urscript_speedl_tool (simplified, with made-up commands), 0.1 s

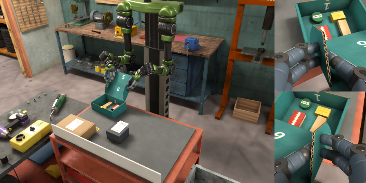R -286 953 1769, -14 73 -67, -97 2 22, 0, tips 0 -9 144, 12 7 146, -12 5 144. L -111 952 1639, -60 72 -34, -50 -2 87, 0, tips 0 9 144, 12 -8 145, -12 -4 144. Base. Camera 1968, -2 52 86, 100 4 0

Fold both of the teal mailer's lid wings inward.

right: speedl(in_tool([0.000, 0.000, 0.000, 0.00, 0.00, 0.00]), a=5)
right: rq_move(255)
right: set_thumb([0.000, 0.000, 0.000])
right: set_index([0.000, 0.000, 0.000])
right: set_middle([0.000, 0.000, 0.000])
left: speedl(in_tool([0.000, 0.000, 0.000, 0.00, 0.00, 0.00]), a=5)
left: rq_move(255)
left: set_thumb([0.000, 0.000, 0.000])
left: set_index([0.000, 0.000, 0.000])
left: set_middle([0.000, 0.000, 0.000])
set_base([0.000, 0.000, 0.00])
